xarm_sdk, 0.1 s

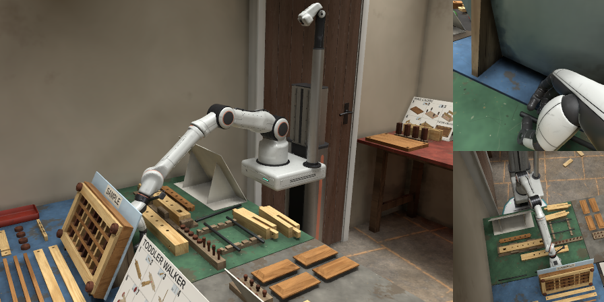R 890 187 765, 2 26 -97, 100 1 2, 5, tips 25 48 155, 25 86 157, 9 61 105, -14 57 94, -30 55 85. Base. Camera 1351 1583 1595, -52 -81 -29, -84 54 0
arm.set_servo_cartesian([889.8, 187.2, 765.2, 178.9, -15.1, 90.7])
arm.set_gripper_position(31)
arm.move_thumb(24.6, 47.6, 154.8)
arm.move_index(25.0, 86.3, 157.2)
arm.move_middle(9.2, 61.4, 105.2)
arm.move_ring(-14.5, 57.3, 93.9)
arm.move_little(-30.2, 55.3, 84.5)
base.move(0.0, 0.0, 0.0)

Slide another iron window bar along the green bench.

arm.set_servo_cartesian([889.5, 187.5, 761.4, 178.9, -15.1, 90.6])
arm.set_gripper_position(28)
arm.move_thumb(24.7, 47.7, 154.8)
arm.move_index(25.2, 85.9, 157.3)
arm.move_middle(9.1, 61.6, 105.5)
arm.move_ring(-14.5, 57.4, 93.5)
arm.move_little(-29.9, 55.3, 84.3)
base.move(0.1, 0.0, 0.0)
